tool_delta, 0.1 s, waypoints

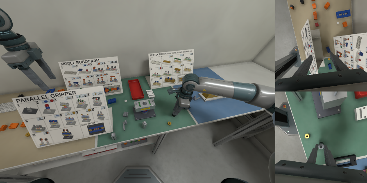R 259 571 361, 0 100 0, 17 0 99, 26. L -437 313 366, 0 100 0, -21 0 98, 76. Base. Head 0 46. Camera 620, 0 72 69, 100 0 0

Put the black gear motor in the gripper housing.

R500500506500500499500 L500500500500500500500 B500500500 E497501
